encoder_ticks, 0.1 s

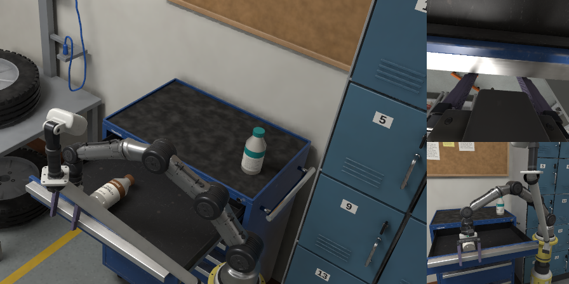R joints -56 41 12 62 16 62 94, 268 510 909, -18 17 -97, -71 -71 0, 80. Camera -931 414 2119, 78 -23 -59, -19 -97 13
1406,2520,2190,2758,2231,2751,3118,80

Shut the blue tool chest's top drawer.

1448,2505,2197,2775,2206,2754,3088,80
